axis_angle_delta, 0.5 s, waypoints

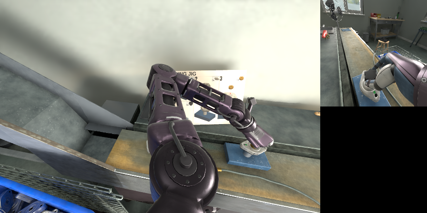R -207 -475 143, -37 -43 -82, -76 65 0, 18, tips 12 17 104, 12 59 105, 6 37 53, -9 36 47, -18 35 43. Base. Head -72 42. Camera 75 -83 578, 23 -70 -67, -95 -31 0

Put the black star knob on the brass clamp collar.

position: -0.1 -0.1 -0.5; rotation: -0.36 0.83 0.42 0.1; gripper: 0.3; thumb: 0.3 3.0 -1.0; index: 0.5 -2.9 -1.1; middle: 0.0 0.0 0.0; ring: 0.0 0.0 0.0; little: 0.0 0.0 0.0
base: 0.0 0.0 0.0
head: 0.1 0.0
